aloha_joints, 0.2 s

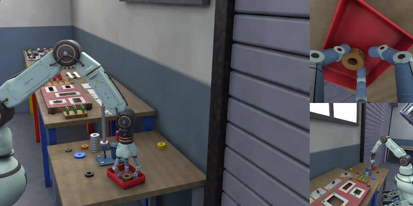R joints 33 37 101 11 34 -42, 392 -284 24, 0 0 -100, 100 0 0, 39, tips 0 -31 147, 19 11 145, -26 15 147. Torso joints 166. Base. Camera -319 -1431 753, 57 77 -29, 80 -60 0
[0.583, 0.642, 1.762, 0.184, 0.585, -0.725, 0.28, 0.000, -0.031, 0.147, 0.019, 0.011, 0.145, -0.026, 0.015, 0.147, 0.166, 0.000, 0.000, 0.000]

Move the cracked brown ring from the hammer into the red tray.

[0.582, 0.646, 1.765, 0.202, 0.579, -0.754, 0.26, 0.000, -0.030, 0.147, 0.019, 0.011, 0.145, -0.026, 0.014, 0.147, 0.166, 0.000, 0.000, 0.000]
